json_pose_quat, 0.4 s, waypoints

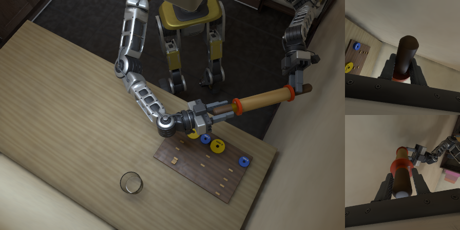R 566 -58 273, -2 100 -5, -94 -4 -35, 40. L 560 191 261, 93 -34 -14, 17 6 98, 30. Base. Camera 859 -290 1139, -35 6 -94, 26 97 -4
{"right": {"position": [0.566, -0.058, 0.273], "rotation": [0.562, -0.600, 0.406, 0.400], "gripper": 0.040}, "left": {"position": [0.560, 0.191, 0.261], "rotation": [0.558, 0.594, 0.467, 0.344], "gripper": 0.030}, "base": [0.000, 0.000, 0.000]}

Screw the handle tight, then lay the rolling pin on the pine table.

{"right": {"rotation": [0.680, -0.716, 0.109, 0.117]}, "left": {"position": [0.559, 0.191, 0.263], "rotation": [0.563, 0.589, 0.468, 0.341], "gripper": 0.000}}
